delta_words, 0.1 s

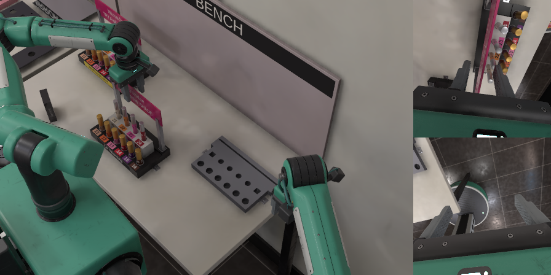R 167 1152 654, 0 100 0, 63 0 -78, 110. L -243 1231 1147, 0 100 0, -73 0 -69, 40. Camera 1434, -2 78 62, 100 3 0

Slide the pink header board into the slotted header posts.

R tipaway 0 L right 0 tipaway 0
